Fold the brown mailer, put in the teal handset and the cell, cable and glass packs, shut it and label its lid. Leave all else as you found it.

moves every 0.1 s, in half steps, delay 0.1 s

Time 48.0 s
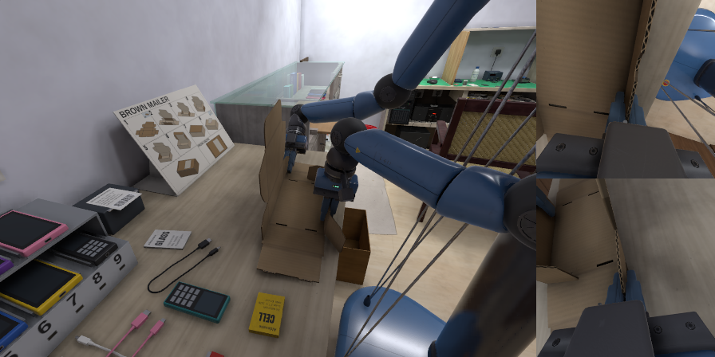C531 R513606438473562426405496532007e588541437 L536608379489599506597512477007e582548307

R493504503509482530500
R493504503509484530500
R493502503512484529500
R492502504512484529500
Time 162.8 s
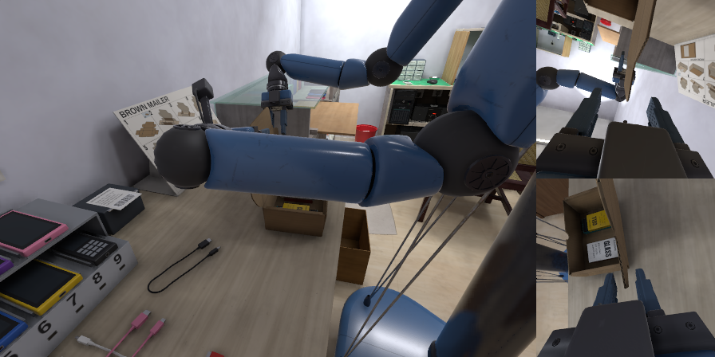C531 R506572439496582442403511522030e578525436 L489549375524526594403512521068e555533316

L499500502500500500460
L502506516500500500460
L505510532500500500460
L508510539
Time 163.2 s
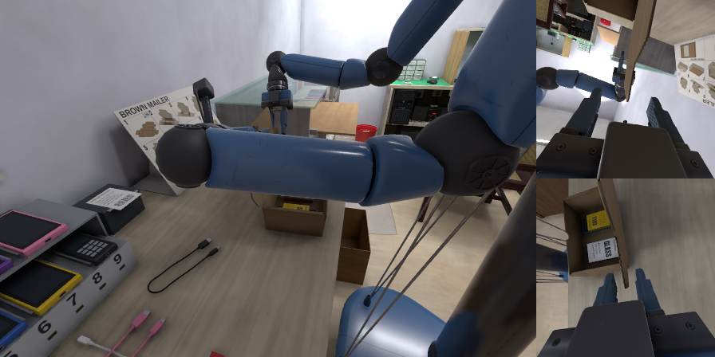C531 R506572439496582442403511522030e578525436 L489549376524526594403512521068e555533317

L506508535499498502472
L505506525
L503504514500500500500
L498502506
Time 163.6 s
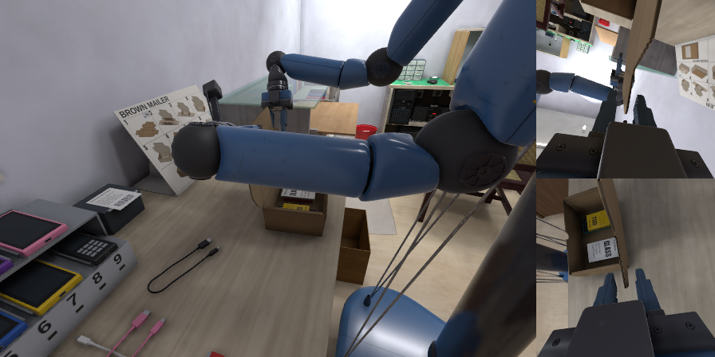C531 R506572439496582442403511522030e578525436 L490551384523527594403511521026e556534318

hold
L500500500
hold
hold
hold
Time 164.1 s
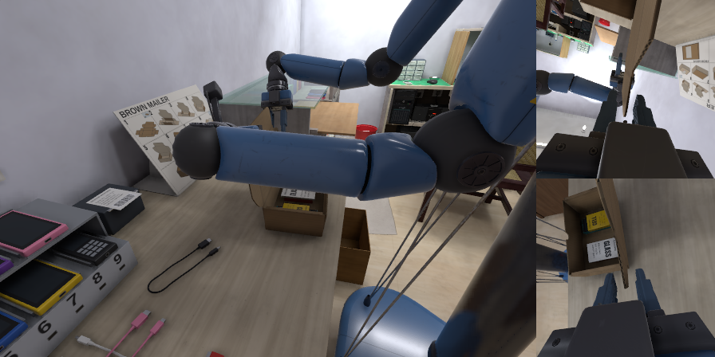C531 R506572439496582442403511522030e578525436 L490551385523527594403511521026e556534318

R500500500500498500470 L498496499500500500474
L497492498
hold
L500498500
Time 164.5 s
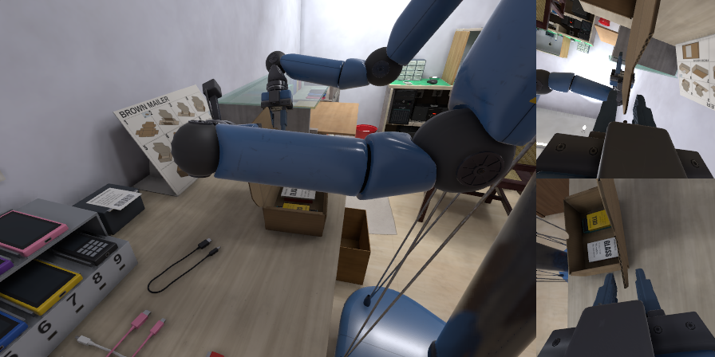C531 R506572439496582442403511521027e578525436 L490550384523527594403511521026e556533318

hold
hold
hold
hold
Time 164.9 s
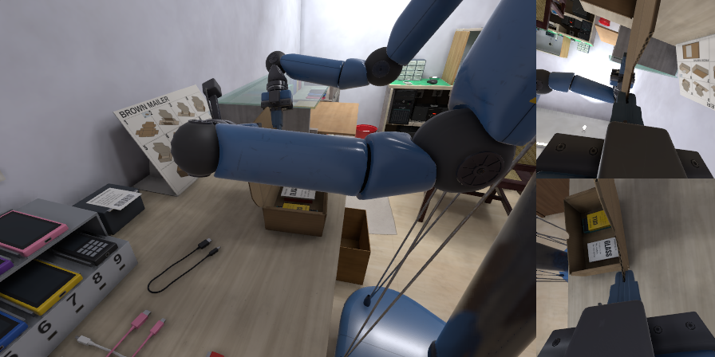C531 R506572439496582442403511521002e578525436 L490550384523527593403511521002e556533318

L504500498503500514500
L509498497507500529500
L512500496508498534500
L512500496508498534500
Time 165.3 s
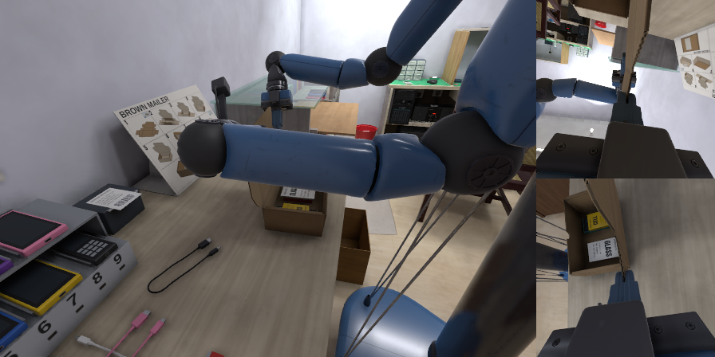C531 R506572439496582442403511521002e578525436 L491550384520527594402497521002e558534318

L512502496507500533500
L509502497508500534500
L509504497508500534500
L509504497508500534500
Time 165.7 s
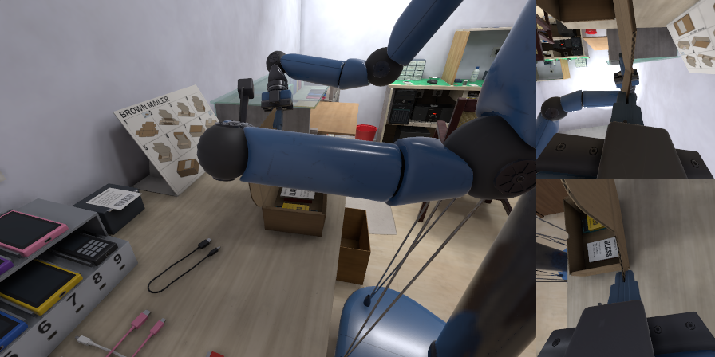C531 R506572439496582443403510521002e578525436 L494550384513526596406472521002e565535317

L509506497508500534500
L509506497508500534500
L509506497508500534500
L509508497508500534500
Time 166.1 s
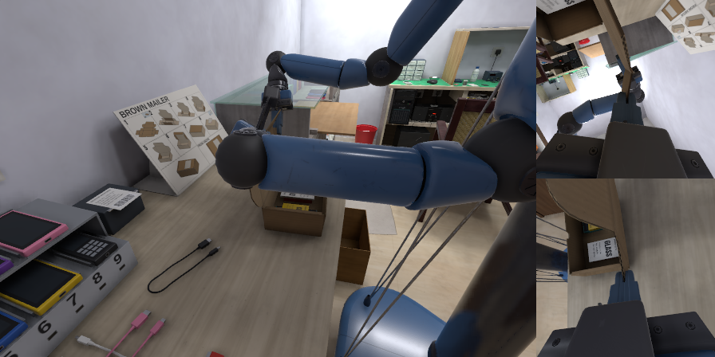C531 R506572439496582442403510521002e578525436 L497552383507522597418445518002e572536316

L507508497508500534500
L507508497508500534500
L507510497508498534500
L508510498507498533500
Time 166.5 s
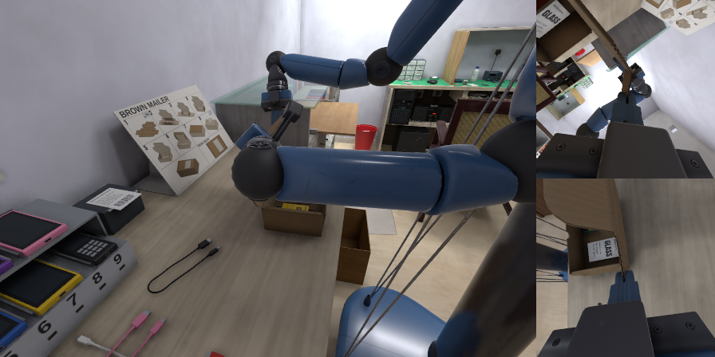C531 R506572439496582442403510522002e578525436 L499553382502518598433427515002e576536315

L508510498507500533500
L508510498507500533500
L506510499507500533500
L506510499507500533500
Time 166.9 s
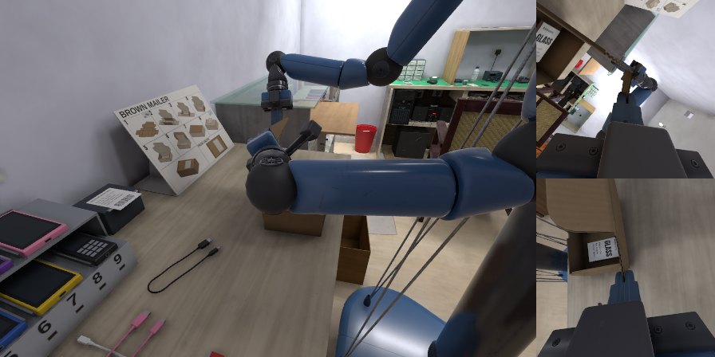C531 R506572439496582443403510521002e578525436 L501556382498512599456411509002e580536315

L504512501507500533500
L504512501508500534500
L504512501508500534500
L503512502507500533500
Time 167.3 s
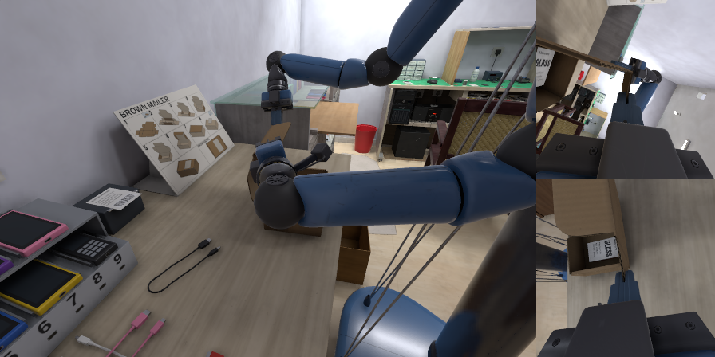C531 R506572439496582443403510521002e578525436 L502558382496505600478403504002e581536315

L502512501507500533500
L502512501507500533500
R501500498498500499500 L500512500508500532500
L500512500508500532500
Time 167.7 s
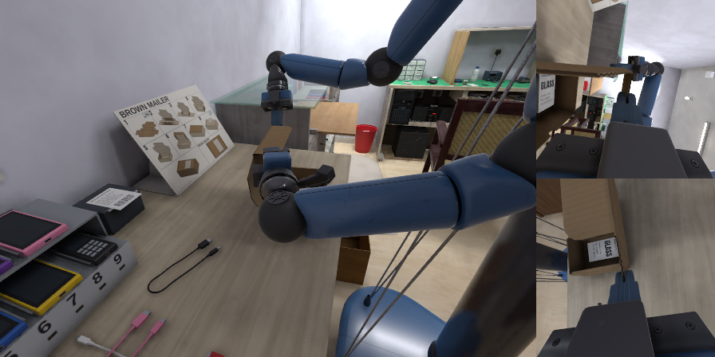C531 R506572439496582443403510521002e578525436 L502561382495498600503400499002e580536315

L498512499507500533500
L498510499507500533500
L497510501507500533500
L497510501506500530500
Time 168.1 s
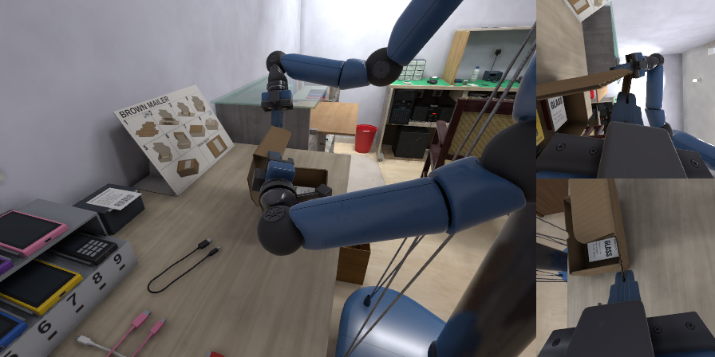C531 R506572439496582443403510522002e578525436 L502564382497491600531405492002e576536315

L498506499504500519500
L500500500
hold
hold
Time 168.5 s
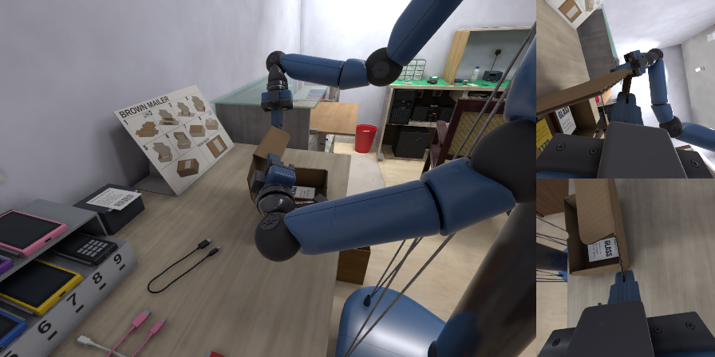C531 R506572439496582442403510521002e578525436 L501564382497489599538408491002e574536316

L500500500502500501528
hold
hold
hold
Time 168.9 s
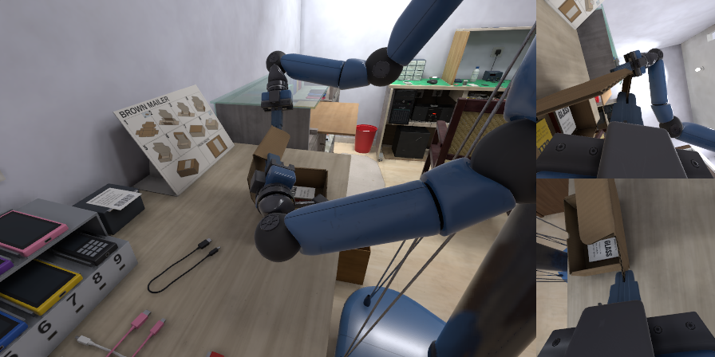C531 R506572439496582443403510522002e578525436 L501564382497489599538408491002e574536316

hold
hold
hold
hold
